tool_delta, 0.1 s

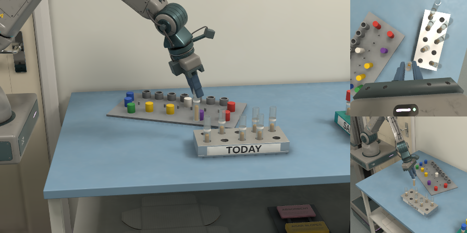R 55 494 1409, 31 94 14, 38 2 -93, 19. Base. Camera 1492, -1 38 93, 100 1 0

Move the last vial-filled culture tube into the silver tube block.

R500541508498501503498 B500500500
